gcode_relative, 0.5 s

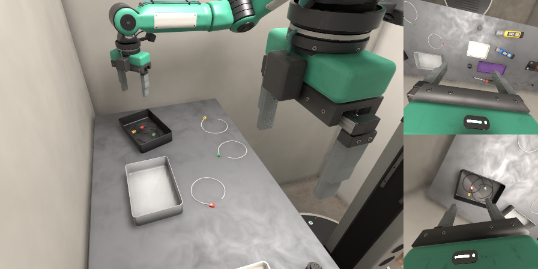R 631 -454 982, 2 0 -100, -74 67 -1, 70. L 480 111 1164, 0 0 -100, 0 100 0, 110. Camera 648 285 1350, -25 -75 -61, -95 30 1

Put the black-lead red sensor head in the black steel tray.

M2
